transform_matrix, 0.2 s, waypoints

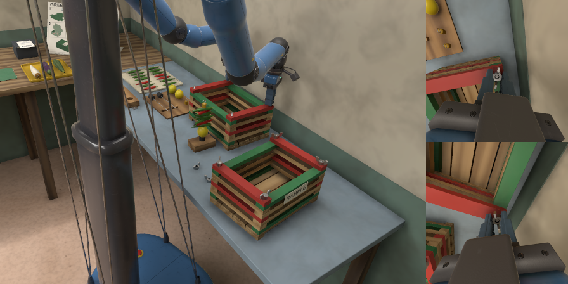R 593 -111 170, 0 -1 -100, 96 27 0, 17. L 659 148 173, 12 16 -98, 80 -60 0, 17. Base. Camera -612 -785 843, 66 52 -55, 65 -76 7
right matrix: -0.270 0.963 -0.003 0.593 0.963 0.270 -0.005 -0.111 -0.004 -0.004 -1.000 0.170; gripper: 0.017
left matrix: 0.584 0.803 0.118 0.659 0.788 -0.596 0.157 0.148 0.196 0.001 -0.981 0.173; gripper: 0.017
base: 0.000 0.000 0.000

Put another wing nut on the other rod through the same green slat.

right matrix: 0.027 1.000 -0.004 0.593 1.000 -0.027 -0.004 -0.111 -0.004 -0.004 -1.000 0.169; gripper: 0.000
left matrix: 0.795 0.583 0.168 0.659 0.573 -0.812 0.111 0.148 0.201 0.008 -0.980 0.173; gripper: 0.000
